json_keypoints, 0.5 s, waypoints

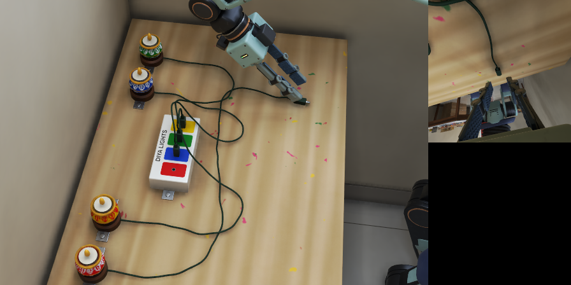R 475 -75 59, -70 -8 -71, 12 -99 0, 39. Base. Camera 284 851 1106, 23 -55 -81, -92 -38 0
{"arm": {"points": [558.7, -65.8, 144.3, 471.6, -45.9, 58.9, 478.5, -104.9, 58.7]}, "base": [0.0, 0.0, 0.000]}

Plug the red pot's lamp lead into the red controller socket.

{"arm": {"points": [552.7, -69.3, 110.1, 466.0, -55.5, 24.9, 471.6, -102.6, 24.8]}, "base": [-0.1, 0.2, 0.000]}
